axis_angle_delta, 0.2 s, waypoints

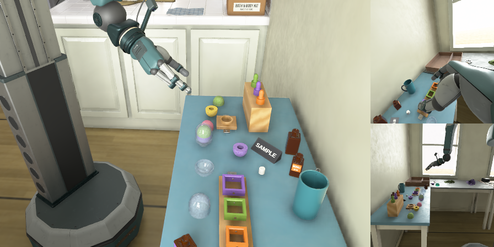R 660 -30 299, 61 48 -63, 61 -79 0, 45, tips 15 6 124, 15 88 126, 6 44 74. Camera 1026 -543 617, -48 67 -57, 82 57 -2

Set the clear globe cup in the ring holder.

position: 0.0 0.0 -0.5; rotation: 0.26 -0.08 0.96 0.1; thumb: 0.0 -0.1 0.1; index: 0.0 0.0 0.0; middle: 0.0 0.0 0.0
